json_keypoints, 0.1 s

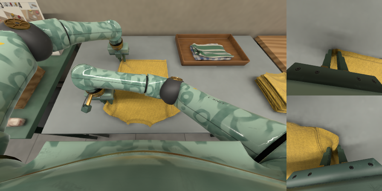R 359 182 815, 1 -1 -100, 0 100 -1, 21. L 663 138 815, 20 -1 -98, -1 -100 1, 18. Base. Head 0 63. Camera 163 0 1271, 46 0 -89, 0 -100 0
{"right": {"points": [357.9, 183.6, 935.4, 358.7, 161.5, 815.7, 358.7, 202.3, 815.1]}, "left": {"points": [639.1, 139.4, 933.1, 662.6, 118.9, 815.7, 662.8, 156.7, 815.2]}, "base": [0.0, 0.0, 0.000], "head": [0.000, 1.099]}

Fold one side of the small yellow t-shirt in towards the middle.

{"right": {"points": [358.7, 180.2, 932.0, 359.1, 160.2, 812.2, 359.0, 197.6, 811.8]}, "left": {"points": [639.6, 136.1, 928.7, 662.6, 118.6, 810.9, 662.8, 153.4, 810.9]}, "base": [0.1, 0.0, 0.000]}
